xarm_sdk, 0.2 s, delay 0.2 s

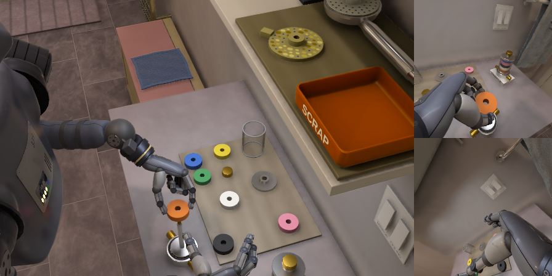R 428 -84 348, 9 99 -14, 99 -11 -12, 96, tips 15 -12 123, 21 106 124, 4 106 125, -13 107 122, -28 104 102. L 351 130 175, 9 -65 -75, -99 -13 0, 31, tips 15 -15 124, 16 -77 125, 6 -45 63, -10 -42 56, -22 -42 51. Camera 379 -590 1140, 5 70 -72, 100 -9 -2
right.set_servo_cartesian([428.3, -84.3, 347.9, -138.5, -79.3, 42.9])
right.set_gripper_position(850)
right.move_thumb(14.9, -12.0, 123.1)
right.move_index(21.1, 105.6, 124.2)
right.move_middle(3.9, 106.3, 125.3)
right.move_ring(-12.5, 106.7, 121.6)
right.move_little(-28.1, 104.3, 102.2)
left.set_servo_cartesian([351.5, 130.4, 174.9, -180.0, -41.2, -82.5])
left.set_gripper_position(277)
left.move_thumb(15.4, -14.8, 124.3)
left.move_index(15.6, -77.4, 125.4)
left.move_middle(6.3, -44.8, 62.7)
left.move_ring(-10.5, -42.4, 55.8)
left.move_little(-22.0, -41.9, 50.6)

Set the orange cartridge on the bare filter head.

right.set_servo_cartesian([428.3, -84.8, 347.9, -138.4, -79.4, 42.8])
left.set_servo_cartesian([354.4, 110.0, 157.9, -180.0, -41.2, -82.5])
left.set_gripper_position(144)
left.move_thumb(16.5, -29.7, 122.3)
left.move_index(16.9, -62.7, 123.3)
left.move_middle(6.4, -44.9, 62.7)
left.move_ring(-10.7, -42.6, 55.6)
left.move_little(-21.4, -41.0, 51.2)
